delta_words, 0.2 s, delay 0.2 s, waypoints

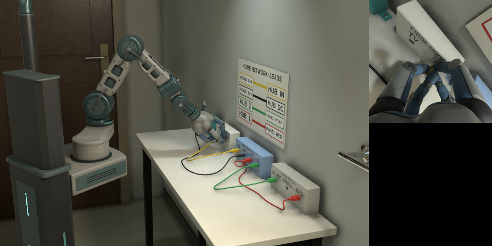R 147 613 1877, 65 72 24, 33 2 -94, 11, tips 0 -14 158, 22 0 157, 0 16 159, 12 0 137. Base. Camera 666, 0 28 96, 100 0 0

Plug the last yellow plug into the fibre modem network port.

R away 3 tipaway 1 tipright 3 close 11t500501499i500500500m500493497r500500500 B500500500
